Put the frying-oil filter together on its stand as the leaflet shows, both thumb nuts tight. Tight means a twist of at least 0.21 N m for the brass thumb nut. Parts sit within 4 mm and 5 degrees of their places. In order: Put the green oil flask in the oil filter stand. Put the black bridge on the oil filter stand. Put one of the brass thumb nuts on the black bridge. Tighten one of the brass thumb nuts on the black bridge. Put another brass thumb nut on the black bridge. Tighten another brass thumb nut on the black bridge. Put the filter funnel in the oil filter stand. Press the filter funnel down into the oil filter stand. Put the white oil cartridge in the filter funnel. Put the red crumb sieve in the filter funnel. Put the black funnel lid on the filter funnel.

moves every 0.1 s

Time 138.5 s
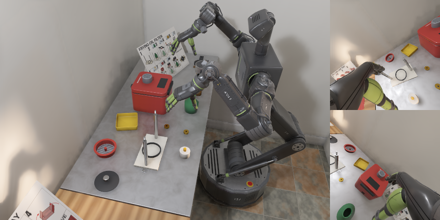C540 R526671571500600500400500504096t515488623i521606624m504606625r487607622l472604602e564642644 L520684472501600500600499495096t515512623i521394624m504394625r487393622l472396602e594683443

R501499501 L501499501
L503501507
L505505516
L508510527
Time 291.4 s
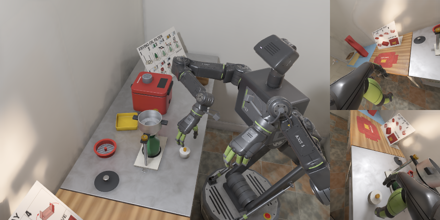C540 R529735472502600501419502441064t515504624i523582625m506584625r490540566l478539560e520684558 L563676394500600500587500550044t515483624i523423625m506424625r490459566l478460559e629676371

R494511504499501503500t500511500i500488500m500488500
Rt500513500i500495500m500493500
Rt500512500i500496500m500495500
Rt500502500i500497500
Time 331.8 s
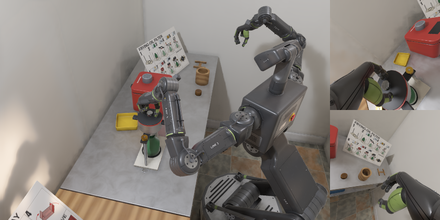C540 R609676611500600500440500580025t515527624i524567625m506567625r490540566l479539559e684672604 L484696477501600501586500449052t514487625i524421626m506419626r490457559l479461554e520689402

Lr500503504
Lr500503504l500500502
Lr500501504l500500502
Lr500499503
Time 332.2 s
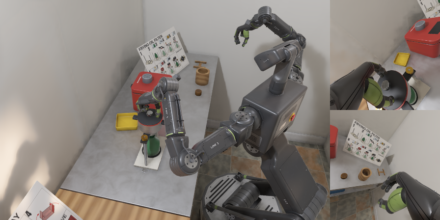C540 R609676611500600500440500580025t515527624i524567625m506567625r490540566l479539559e684672604 L484696477501600501586500449062t514492624i523415626m506415625r490460564l478461557e520689402

Lr500500502l500500502
Lr500500502
Ll500500502
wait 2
L501493500
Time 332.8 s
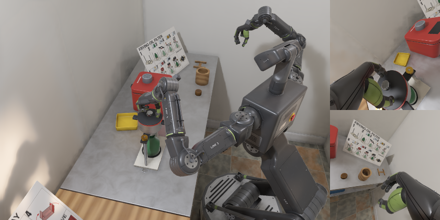C540 R609676611500600500440500580025t515527624i524567625m506567625r490540566l479539559e684672604 L484696477501600501586500449062t514492624i523415626m506415625r490460566l478461560e520689402

L501483499
L507477495
L519477488
L531480481
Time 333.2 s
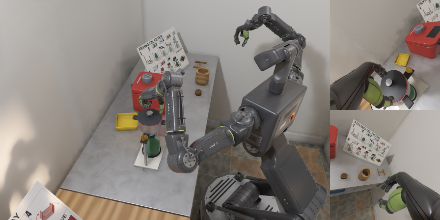C540 R609676611501600500440500580025t515527624i524567625m506567625r490540566l479539559e684672604 L490687473500600502586500449062t514492624i523415626m506414625r490460566l478461560e519688404

L539485476
L542488474
L543489474
L537491478
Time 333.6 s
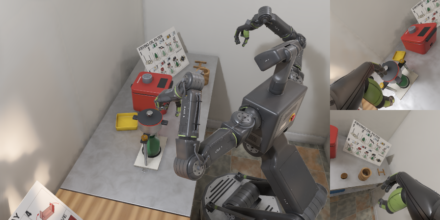C540 R609676611500600500440500580025t515527624i524567625m506567625r490540566l479539559e684672604 L508681463500600502586501450062t514492624i523415626m506414625r490460566l478461560e524688398

L527494484e510499491
Re501499499 L520495488500500499500e512495489
L518495489e517493486
L518496489e518493486
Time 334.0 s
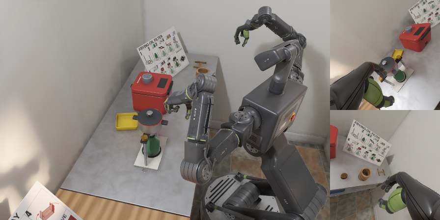C540 R609676611500600500440500580025t515527624i524567625m506567625r490540566l479539559e685672604 L517679457500600502586501450062t514492624i523415626m506414625r490460566l478461560e530686393

L517495490e517494487
L511497494e512495492
L504498498
hold
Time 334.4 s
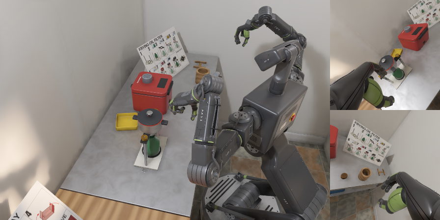C540 R609675611500600500440500580025t515527624i524567625m506567625r490540566l479539559e685672604 L521678455500600502586501450062t514492624i523415626m506414625r490460566l478461560e535684389

hold
hold
hold
hold
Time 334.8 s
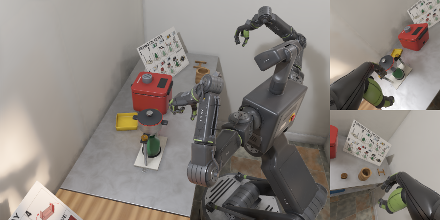C540 R609676611500600500440500580025t515527624i524567625m506567625r490540566l479539559e685672604 L521678455500600502586500450062t514492624i523415626m506414625r490460566l478461560e535684389

hold
hold
hold
hold
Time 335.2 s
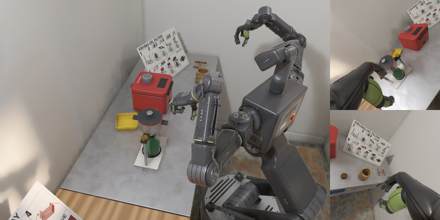C540 R609676611500600500440500580025t515527624i524567625m506567625r490540566l479539559e685672604 L521678455500600502586500450062t514492624i523415626m506414625r490460566l478461560e535684389

done
